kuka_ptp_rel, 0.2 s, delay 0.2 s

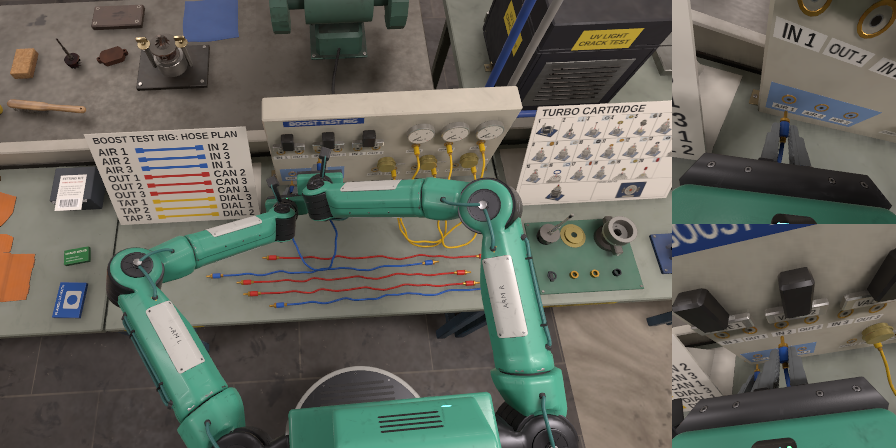R joints 106 -1 -122 82 -124 60 -77, 738 81 208, 76 -2 -65, -3 -100 0, 13. L joints 90 34 -119 95 -153 45 -77, 739 167 81, 75 -10 -66, -2 -99 13, 13. Torso joints 735. Base. Camera 152 86 1270, 37 -3 -93, -8 -100 0

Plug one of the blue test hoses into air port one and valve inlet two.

R: PTP_REL {A1 -0.41, A2 -0.08, A3 -0.02, A4 -1.55, A5 0.27, A6 -0.92, A7 -1.35}
R: GRIP(0.4)
L: PTP_REL {A1 -0.19, A2 -0.49, A3 0.17, A4 -1.65, A5 -0.01, A6 -1.27, A7 -0.55}
L: GRIP(0.4)
